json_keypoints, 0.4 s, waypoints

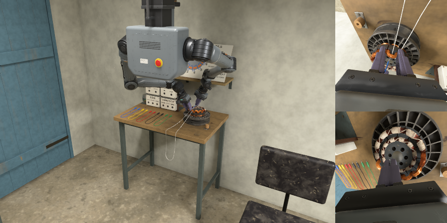R 565 -5 147, 13 35 -93, -7 -93 -37, 3. L 458 20 138, 37 -26 -89, 18 96 -21, 28. Base. Camera -1244 -782 869, 80 47 -37, 50 -86 0
{"right": {"points": [549.1, -47.5, 257.8, 565.7, 5.6, 150.9, 564.2, -15.4, 142.7]}, "left": {"points": [413.0, 51.4, 245.0, 462.1, 42.7, 133.3, 453.4, -3.2, 143.2]}, "base": [0.0, 0.0, 0.000]}

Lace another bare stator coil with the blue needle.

{"right": {"points": [529.5, -71.8, 253.0, 525.4, 0.9, 157.1, 525.4, -16.0, 146.4]}, "left": {"points": [425.2, 69.8, 259.1, 455.8, 38.0, 144.9, 449.9, -4.7, 165.3]}, "base": [-0.4, 0.3, 0.000]}
